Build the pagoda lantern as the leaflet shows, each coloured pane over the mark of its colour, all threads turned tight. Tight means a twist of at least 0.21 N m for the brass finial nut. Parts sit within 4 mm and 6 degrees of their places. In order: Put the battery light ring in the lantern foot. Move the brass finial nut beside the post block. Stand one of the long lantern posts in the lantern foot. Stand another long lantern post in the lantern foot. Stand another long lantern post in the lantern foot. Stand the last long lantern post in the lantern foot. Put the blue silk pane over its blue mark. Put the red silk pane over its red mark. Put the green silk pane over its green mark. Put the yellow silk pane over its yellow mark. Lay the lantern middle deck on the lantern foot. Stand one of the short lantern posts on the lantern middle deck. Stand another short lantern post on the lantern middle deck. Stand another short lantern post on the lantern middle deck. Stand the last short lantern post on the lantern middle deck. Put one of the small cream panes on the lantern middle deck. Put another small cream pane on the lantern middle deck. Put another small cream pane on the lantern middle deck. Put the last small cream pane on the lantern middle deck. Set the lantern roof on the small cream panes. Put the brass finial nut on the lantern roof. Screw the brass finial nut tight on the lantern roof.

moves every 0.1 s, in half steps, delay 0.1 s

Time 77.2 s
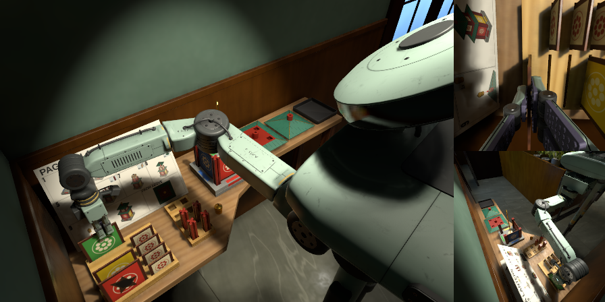C541 R404692384500600500562500422003e488628417

hold
R500486500
R502468501
R508450510
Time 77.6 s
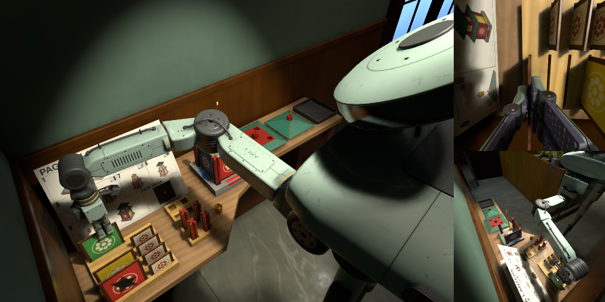C541 R404691384500600500562500422003e488627417

R517438522e523464509
R535438547e542460523
R552442566e557468537
R561450576500502500500e569476544
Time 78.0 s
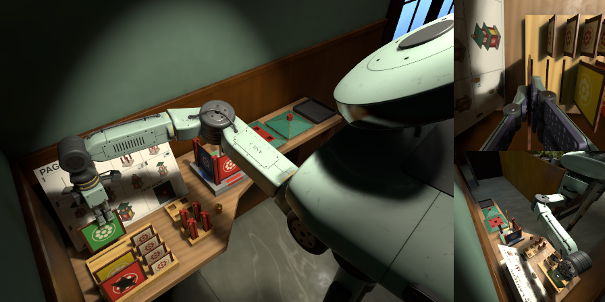C541 R408679389500600500562500422003e493621419

R563454582e573478541
R565460583e572480536
R566462584e572482531
R566464584499502497500e571484526
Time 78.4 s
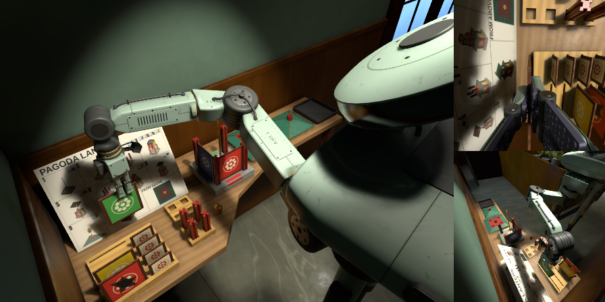C541 R421669406499600500562501421003e509616428

R565466583e568488522
R565466583e568490519
R565468586e567490517
R565468586e565490513
